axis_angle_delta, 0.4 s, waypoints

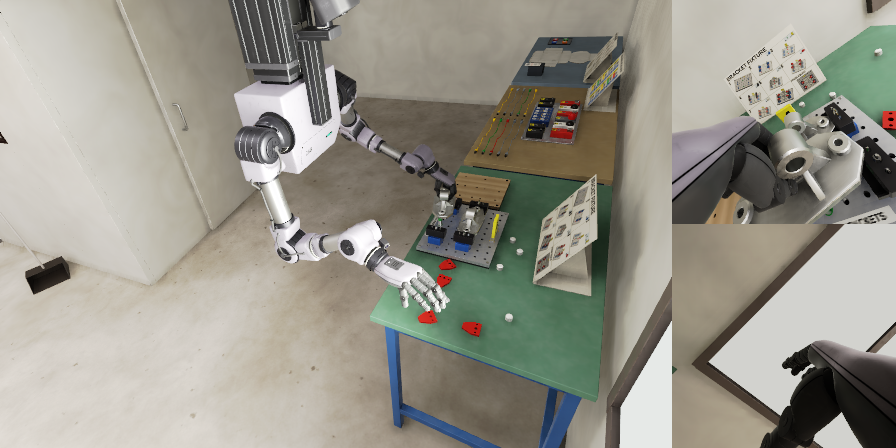R 534 -314 405, 51 -19 -84, 85 -7 53, 96, tips 15 -12 123, 26 105 124, 5 106 125, -16 106 122, -40 102 103. L 343 493 156, -1 0 -100, -99 -17 1, 12, tips 15 -33 124, 22 -60 125, 5 -59 125, -12 -43 56, -28 -40 51. Base. Camera 757 -930 1152, -47 65 -60, 86 49 -13

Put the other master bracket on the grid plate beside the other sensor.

right position: 0.1 0.1 0.0; rotation: 0.90 -0.32 0.31 0.1
left position: 0.1 0.1 -1.8; rotation: -0.01 -0.05 -1.00 9.1; gripper: 0.0; thumb: 0.5 -3.7 -1.9; index: -0.2 2.0 -0.9; middle: 0.0 1.9 -1.0; ring: 0.0 0.0 0.0; little: 0.0 0.0 0.0
base: 0.0 0.0 0.0
